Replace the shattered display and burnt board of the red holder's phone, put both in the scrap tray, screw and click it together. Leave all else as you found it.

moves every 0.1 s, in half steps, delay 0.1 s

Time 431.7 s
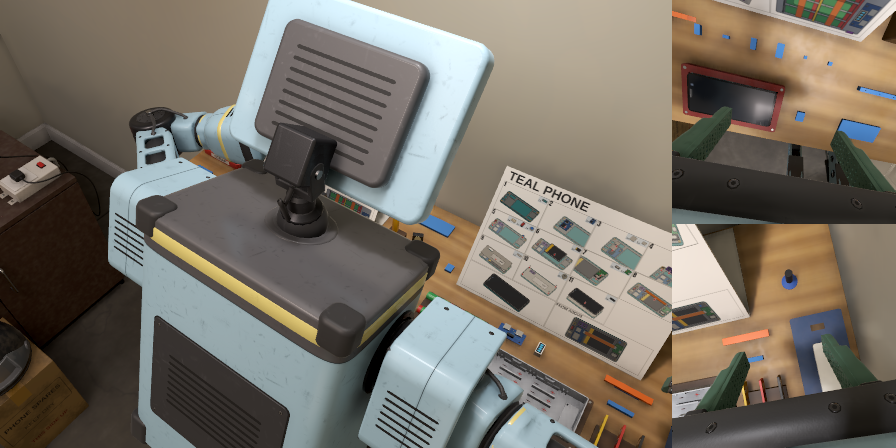C548 R652740360525591534581499442080e593669282 L475735470500600499581500442110e400690488

hold
hold
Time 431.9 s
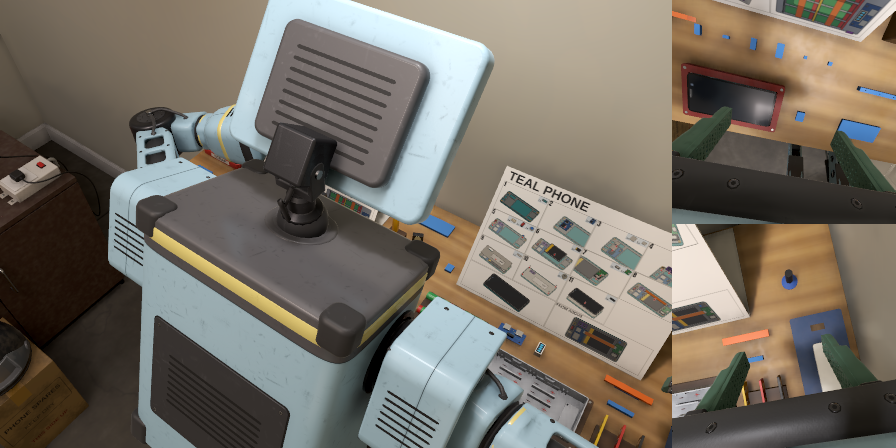C548 R652740360525591534581499442080e593669282 L475735470500600499581500442110e400690488

done
